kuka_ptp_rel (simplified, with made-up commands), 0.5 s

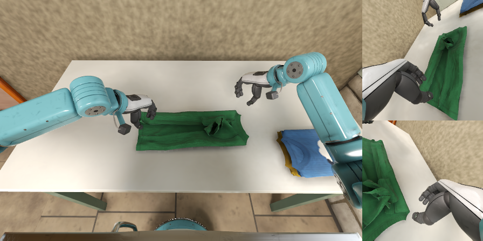R joints 41 31 -21 94 47 -78 -9, 562 -236 912, 0 0 -100, 84 54 0, 34, tips 15 22 124, 21 71 125, 4 72 125. L joints 58 46 -67 120 45 -66 34, 459 120 910, 0 0 -100, -82 58 0, 35, tips 15 -22 125, 21 -71 125, 4 -71 125. Torso joints 316. Base. Head 0 54. Camera 138 0 1362, 58 0 -81, 0 -100 0

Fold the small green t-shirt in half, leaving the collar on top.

R: PTP_REL {A1 4.48, A2 1.48, A3 -0.90, A4 -11.44, A5 15.61, A6 -1.36, A7 -26.34}
R: GRIP(34.8)
L: PTP_REL {A1 4.94, A2 0.25, A3 -2.41, A4 -3.66, A5 13.67, A6 5.61, A7 -18.72}
L: GRIP(34.4)
